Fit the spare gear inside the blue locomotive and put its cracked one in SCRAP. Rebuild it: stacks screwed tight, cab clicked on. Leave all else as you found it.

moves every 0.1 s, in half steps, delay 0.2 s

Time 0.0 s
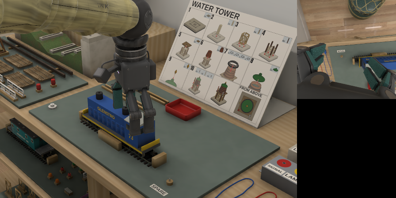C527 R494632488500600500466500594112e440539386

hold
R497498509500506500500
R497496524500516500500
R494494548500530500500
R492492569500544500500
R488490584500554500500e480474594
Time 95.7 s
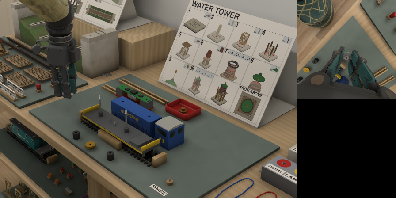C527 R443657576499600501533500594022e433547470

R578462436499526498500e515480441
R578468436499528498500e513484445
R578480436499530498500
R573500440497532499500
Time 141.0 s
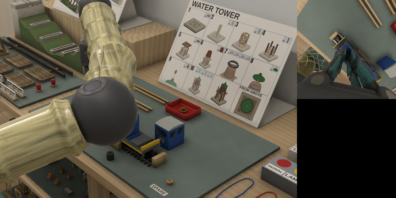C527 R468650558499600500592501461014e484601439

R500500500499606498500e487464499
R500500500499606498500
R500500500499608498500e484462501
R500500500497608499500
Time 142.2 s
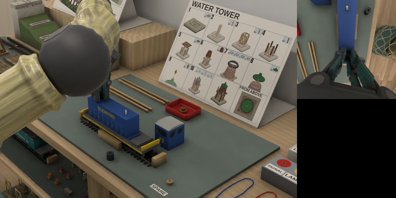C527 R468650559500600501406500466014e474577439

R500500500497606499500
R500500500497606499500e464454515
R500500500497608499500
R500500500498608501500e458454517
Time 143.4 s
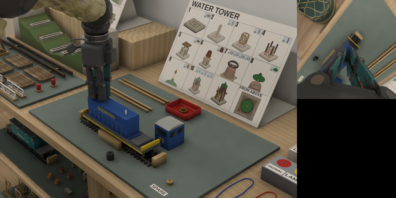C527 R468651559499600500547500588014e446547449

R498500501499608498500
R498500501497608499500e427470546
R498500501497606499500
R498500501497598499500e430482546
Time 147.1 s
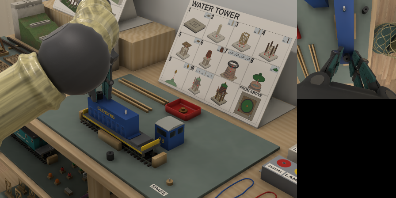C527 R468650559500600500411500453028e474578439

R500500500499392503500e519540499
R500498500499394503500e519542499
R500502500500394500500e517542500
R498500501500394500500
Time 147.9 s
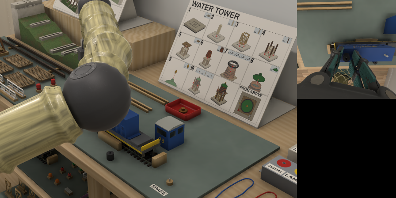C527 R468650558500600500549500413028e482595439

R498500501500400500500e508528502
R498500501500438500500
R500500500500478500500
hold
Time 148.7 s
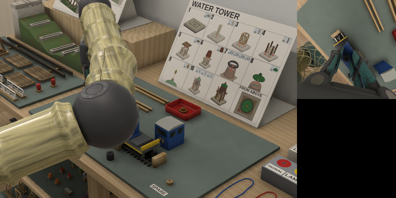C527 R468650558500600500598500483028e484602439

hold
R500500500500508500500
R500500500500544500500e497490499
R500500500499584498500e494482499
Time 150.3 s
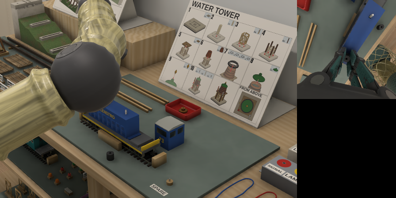C527 R468650558500600501433500426014e477583438

R498500501497606499500
R498500501497608499500e469454512
R500500500497608499500
R500500500498606501500e465456512
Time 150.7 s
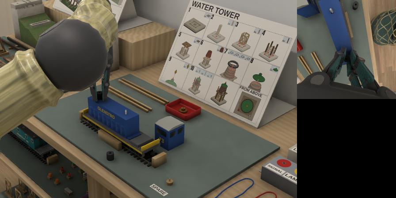C527 R468651559500600500400500496014e471573439

R500500500498606501500e466458514
R498500501498606501500
R498500501498608501500e457454518
R498500501498608501500
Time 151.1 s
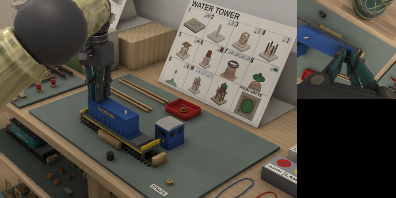C527 R468651559500600500427500569014e464563442

R500500500498606501500e452456521
R498500501498606501500e451456524
R498500501500606500500e446456528
R498500501499606498500e441458531
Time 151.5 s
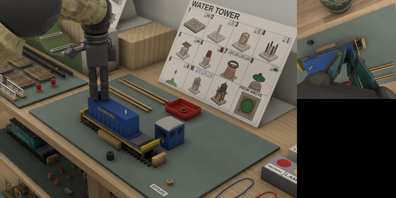C527 R468651559499600500499500600014e453553446

R498500501498608501500
R498500501498608501500e431462538
R498500501497606499500
R498500501497606499500e429470545
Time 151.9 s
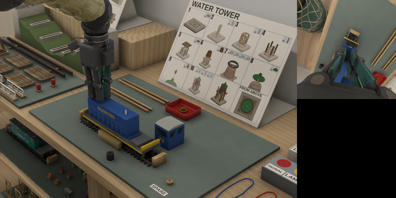C527 R468651559499600501571500570014e441544452

R498500501497606499500
R500500500497600499500e432478545
R500500500499562498500
R500500500499522498500
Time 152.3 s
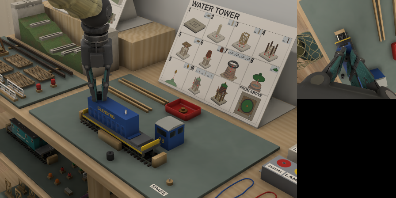C527 R468651559499600501600501498014e425537461

hold
R500500500500502500500
R500500500500502500514
hold
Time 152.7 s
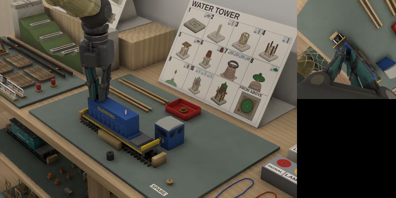C527 R468651559500600500596500471014e420535464

R500500500
hold
R500496500
R500478500
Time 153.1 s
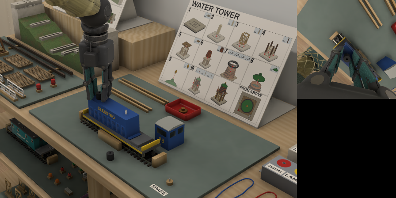C527 R468651559500600500596500470028e420535465

R500460500500492500500
R500460493500456500500e523496462
R503470486500418500500e557506441
R509482472501396502500e573514427
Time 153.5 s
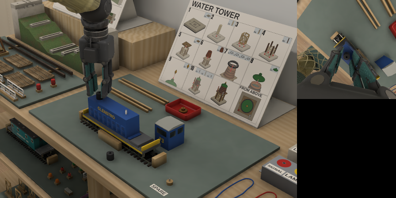C527 R468647559500600500596500472028e419534463

R510486459500390500500e578520419
R511494449500390500500e578526412
R514500439500388500500e578530409
R516508433499388503500e577536408
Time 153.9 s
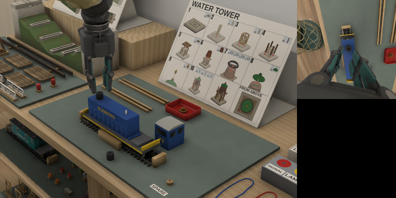C527 R469642553500600500591500542028e433536448

R517514430499388503500e574544407
R515524431500388500500e573554408
R515532431500390500500e569560413
R514542436498390501500e566564423
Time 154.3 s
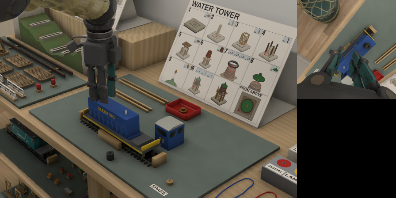C527 R473643539499600500530500595028e449544428

R513552442498388501500e562568432
R510564452498388501500e559574444
R508570463500394500500e552574459
R504564478500412500500e542562476
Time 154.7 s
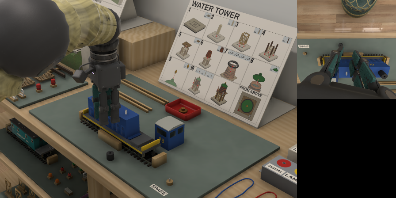C527 R476652525500600500449500586028e464558411

R500550490500436500500e530546491
R499532498500462500500
R500516500500482500500
hold
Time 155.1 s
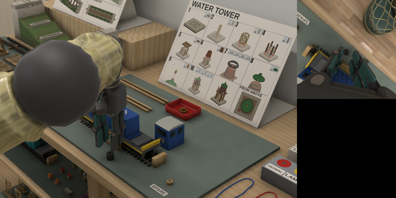C527 R477665519500600500407500537028e473571404

R498500501
hold
hold
R501514502
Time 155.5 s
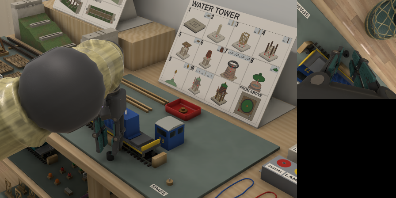C527 R477667519500600500404500529028e474573404

R501528502
R501532502
R498526501e509516506
R497516499
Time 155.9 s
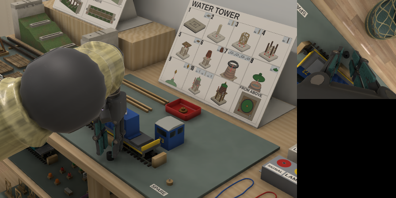C527 R477670519500600500404500529028e475574405

hold
hold
hold
R501500502500500500472
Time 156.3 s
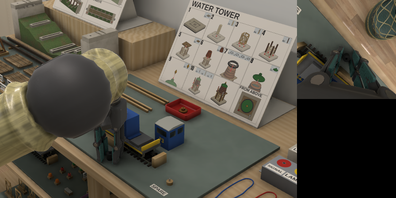C527 R477674519500600500404500529028e476576406

hold
hold
hold
R500496500
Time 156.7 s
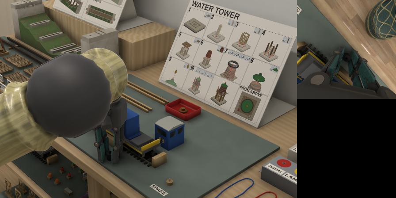C527 R477674519500600500404500529016e476576406

R500476500
R500454500500494500500
R498436501500468500500e494490487
R501430504500438500500e501504484
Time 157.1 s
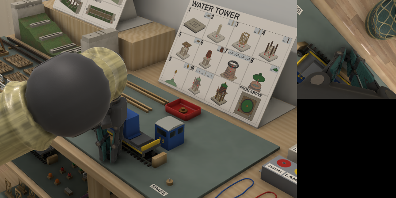C527 R478672519500600500404500529015e475575406

R506436508498416501500e508514490
R506446513498402501500e512522496
R508454519500396500500e515526504
R510456522500396500500e515528511
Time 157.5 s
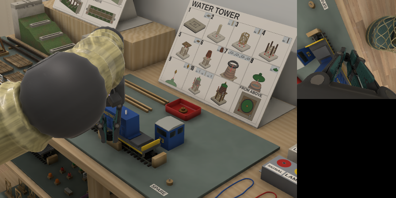C527 R478658520500600500401500489015e475575403

R513460525500396500500e516528516
R512464528501396502500e516528520
R512470528501396502500e516528523
R514474527500396500500e514528524
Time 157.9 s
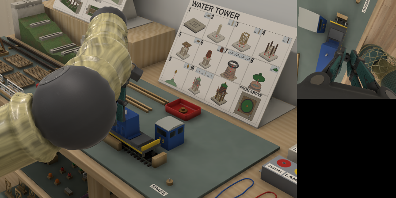C527 R480648525500600499437500422015e478580405

R514478527500396500500e514530527
R511482526500396500500e513530525
R512486524502396499500e513530522
R508492519500396500500e514532520
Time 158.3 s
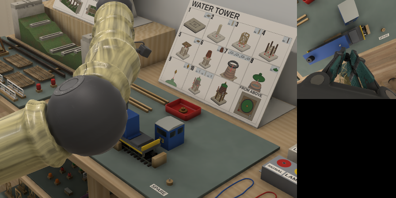C527 R483642530500600500510500400015e482587410

R506496515500396500500e513532518
R504502512500410500500e511528512
R503502508501428502500e507522507
R501502502500454500500e505514504
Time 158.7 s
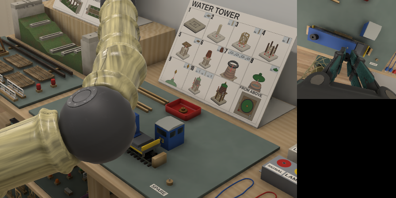C527 R485640535500600500577500436015e484593415

R500502500500478500500
R500500500500492500500
hold
R500500500
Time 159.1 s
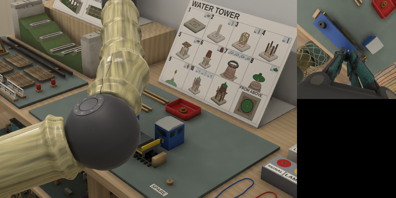C527 R486640536500600500595500468015e486597416

hold
hold
R501504502
R504508502
R504510502
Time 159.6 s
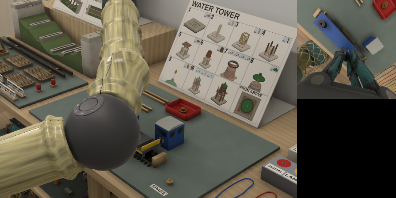C527 R486640536500600500595500469015e486597416

R504510502
R504510502
R504508502
R504508502
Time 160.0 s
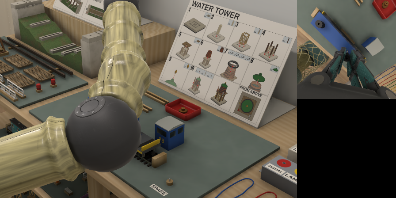C527 R487643536500600500595500469015e486598416

R501510502
R501512502
R500512500
R500510500
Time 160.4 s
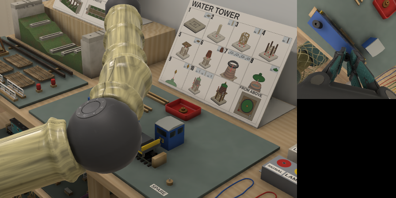C527 R487645536500600500595500469015e486598416

R500510500
R498510501
R498512501e504514499
R500512500
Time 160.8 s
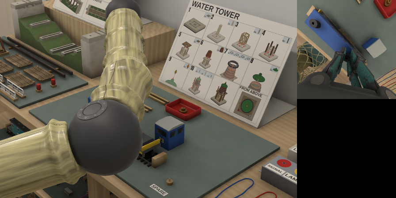C527 R487647536500600500595500469015e486599416

R500512500
R500510500
hold
R500500500
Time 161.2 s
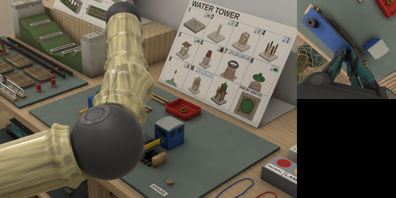C527 R487650536500600500595500469015e487601416

hold
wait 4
R500500500500544500500
R500500500500588500500e492476498
R500500500500606500500e492476498
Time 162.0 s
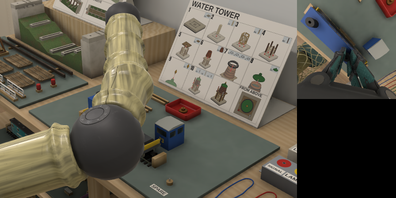C527 R487650536500600500595500469015e487601416

R500500500500608500500
R500500500500608500500e489468498
R500500500499608498500e490472502
R502500499499606498500
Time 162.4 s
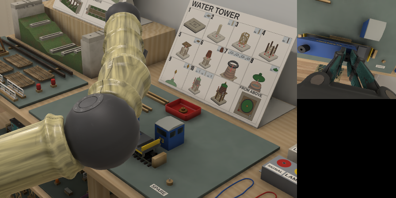C527 R487650537500600500551500414015e485595416

R502500499499606498500e485464503
R502500499499608498500
R502500499499608498500e483464504
R502500499497606499500
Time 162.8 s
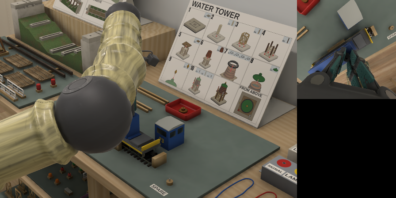C527 R487650537500600500474500403015e482589416

R501502497497606499500e480462506
R499502498499608498500
R499502498499608498500e479460508
R499502498497608499500
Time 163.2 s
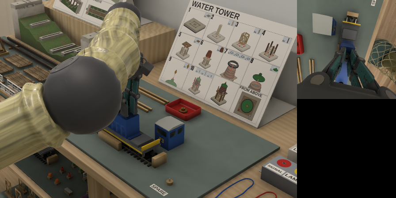C527 R487650537500600500413500451015e479581417

R499502498497606499500e475458513
R499502498497606499500
R499502498500608500500e470456513
R499502498500608500500
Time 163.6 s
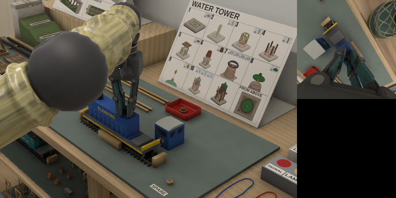C527 R487650537500600500404500529015e473572419

R499502498497606499500e467454518
R499502498497606499500
R497502499498606501500e460454523
R497502499497608499500e458454527
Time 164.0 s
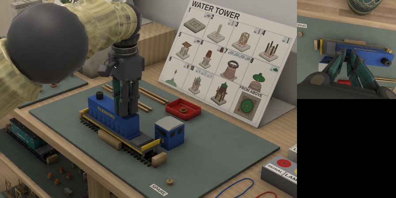C527 R487650537499600500454500589014e467562422

R497502499497608499500
R498502501497606499500e449452535
R498502501497606499500
R498502501498606501500e444456542
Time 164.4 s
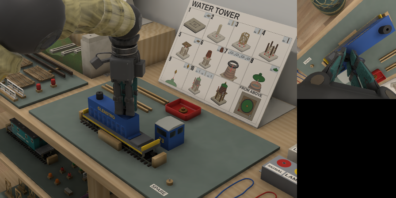C527 R487650537499600501533500595014e457551427

R498502501497608499500e442460543
R498502501497608499500
R498502501500606500500e438464551
R498502501499598498500
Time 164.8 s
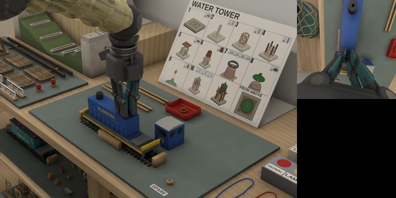C527 R487650537500600500590500543014e446542435

R498502501497588499500
R498500501497566499500
R498500501499532498500
hold
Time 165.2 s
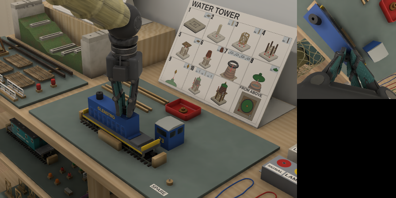C527 R487651537500600501596501471014e432535446

hold
R500500500500500500514
Re489496512
hold
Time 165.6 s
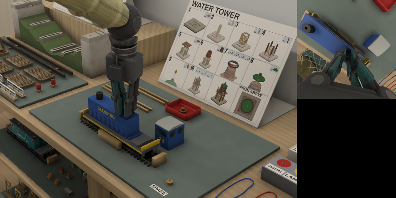C527 R487651537500600500590500457014e429534449

R498498501
R500498500500492500500e491498508
R502500499500460500500e505502497
R498500501500426500500
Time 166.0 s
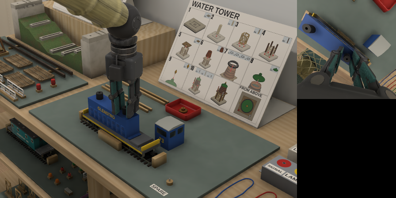C527 R487651537500600500590500457028e428533450

R500502500500406500500e556520451
R502502499500398500500
R500500500500396500500e566534444
R498500501500394500500
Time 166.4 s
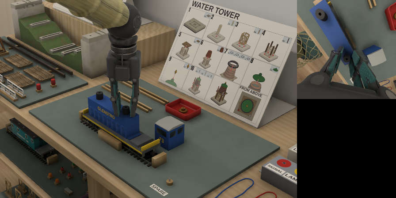C527 R487651537500600500600500503028e433536446

R502500499501394502500e563540451
R500500500501394502500e563544454
R500500500500394500500
R500502500500392500500e554546465
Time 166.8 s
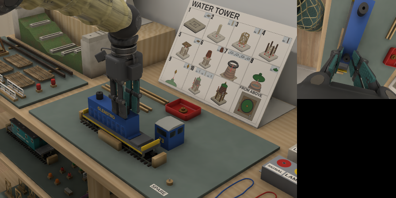C527 R487651537500600500568500573028e447543435

R498500501500392500500
R500502500501394502500e550550470
R498500501501394502500e547552472
R500500500500394500500e543550478
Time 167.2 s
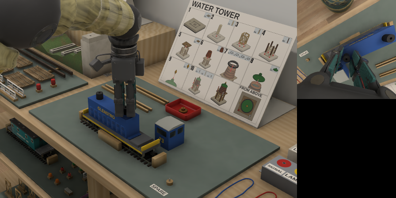C527 R487651537500600500494500600028e458553427

R500500500500394500500
R500500500500394500500e536548482
R500500500500394500500
R500502500500392500500e531546488
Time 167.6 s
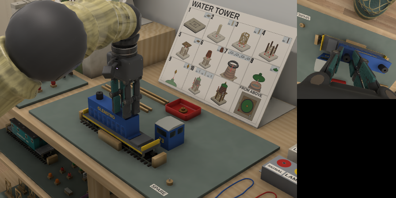C527 R487650537499600500424500566028e467563422

R498500501500392500500
R498500501500394500500e528546491
R500500500500394500500
R500500500499394503500e524544493
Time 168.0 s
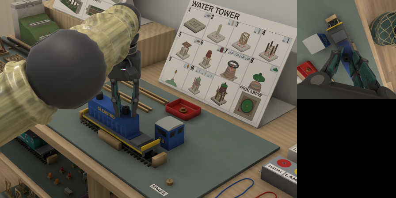C527 R487650537500600500400500491028e474573419

R498498501499394503500
R500502500500392500500e520540494
R500502500502392499500
R500500500500394500500e517538496
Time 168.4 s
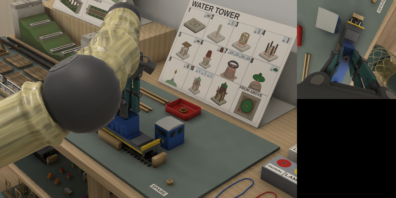C527 R487650537499600499437499423028e479582417

R498498501500394500500
R498500501500392500500e516536499
R498500501501392502500
R500502500499394503500e514536500
